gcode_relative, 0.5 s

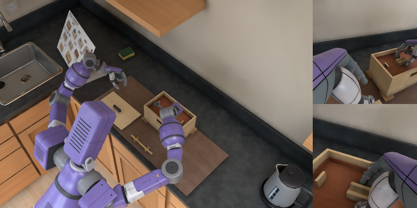R 663 5 131, 2 39 -92, 100 -2 1, 36, tips 14 22 124, 24 72 126, 7 73 125, -10 41 59. L 542 267 234, -10 -58 -81, -99 17 0, 14, tips 15 -26 124, 15 -67 126, 6 -43 74, -10 -40 66. Base. Camera -142 -720 1596, 43 44 -79, 72 -69 1

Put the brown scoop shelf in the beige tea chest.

T1 G91 G1 X-9.7 Y-11.8 Z29.4 A0.0 B0.0 C0.0 S38.8
T1 M100 (thumb) 0.9 -0.3 0.0
T1 M100 (middle) -0.3 -1.9 0.4
T1 M100 (ring) 0.0 -1.0 3.6
T2 G91 G1 X0.0 Y0.0 Z0.0 A0.0 B0.0 C0.0 S14.1
